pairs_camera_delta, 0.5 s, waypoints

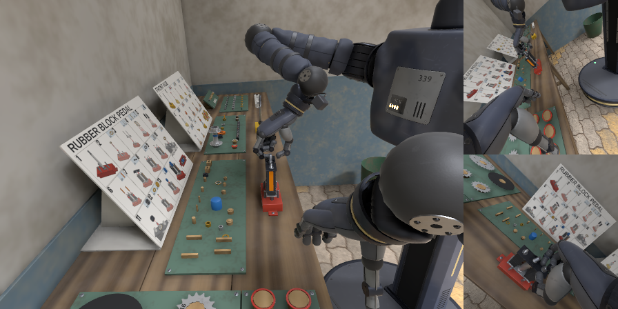R 111 13 741, 7 90 42, -99 10 -6, 6, tips 18 32 106, 18 63 108, 6 43 74, -10 40 66, -22 39 59. L 155 153 378, 6 91 42, 20 40 -90, 96, tips 15 12 123, 21 -106 124, 4 -106 125, -13 -107 122, -28 -104 102. Base. Camera 447, -7 -90 -42

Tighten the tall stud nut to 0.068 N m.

R: position x=-20 y=-7 z=+18 rotation rx=-0.1 ry=+0.0 rz=+0.0 grip=-1 thumb thumb_x=+0 thumb_y=+0 thumb_z=+0 index index_x=+1 index_y=-1 index_z=+0 middle middle_x=+0 middle_y=+0 middle_z=+0 ring ring_x=+0 ring_y=+0 ring_z=-1 little little_x=+0 little_y=+0 little_z=+0 | L: position x=-1 y=-3 z=+4 rotation rx=-0.1 ry=+0.0 rz=+0.0 | base forward=+0 left=+0 turn_left=+0.0
